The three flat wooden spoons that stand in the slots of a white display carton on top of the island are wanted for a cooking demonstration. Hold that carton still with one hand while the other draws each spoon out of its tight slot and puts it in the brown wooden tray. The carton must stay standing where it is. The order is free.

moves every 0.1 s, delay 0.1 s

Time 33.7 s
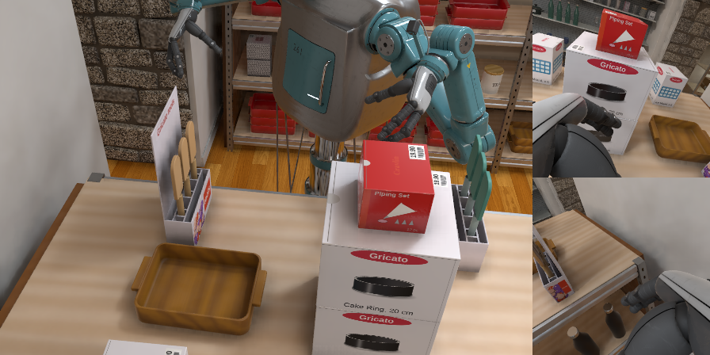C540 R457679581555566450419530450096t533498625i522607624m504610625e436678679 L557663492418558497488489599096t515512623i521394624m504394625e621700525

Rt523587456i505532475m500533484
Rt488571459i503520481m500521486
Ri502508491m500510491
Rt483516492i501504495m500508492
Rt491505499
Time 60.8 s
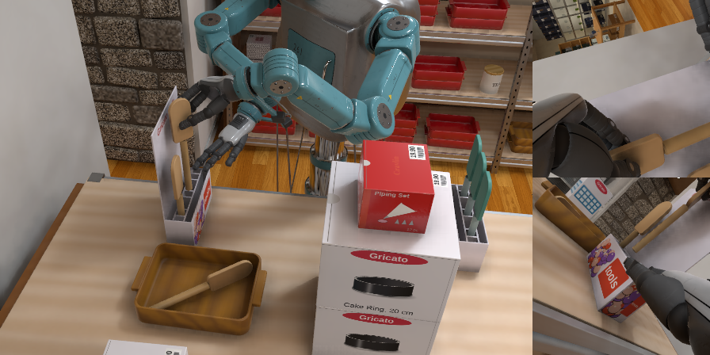C540 R475722523470591472447460425030t556604574i526644597m504654602e463677617 L460661486427550453554500416001t516462624i521446625m506446625e556677510

L532486488506491498500
Rm500493506 L537486484509487498500
Ri500493507 L532490482510485500500
Ri500494506m500494506 L523497482510485502500
Ri500494506 L514504482509484504500
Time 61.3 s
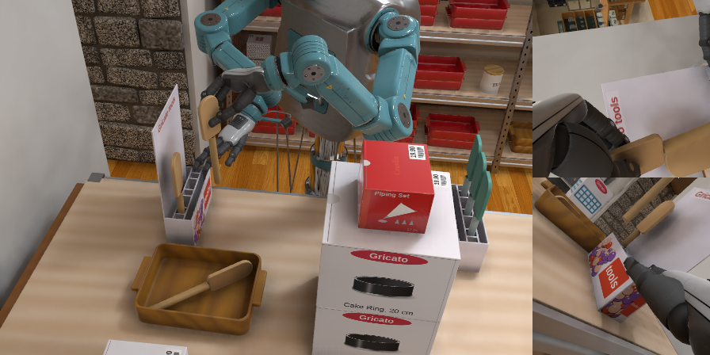C540 R475722523471591472447460425028t556604574i526642597m504652602e463677617 L476655479437558448569509428001t516462624i521446625m506446625e566675507

Ri500494506m500495506 L508508483509484505500
Rm500496505 L506510484509485505500
Rm500495506 L505510484509485506500
Ri500495507m500494507 L506509484509484506500
L506509484508484506500
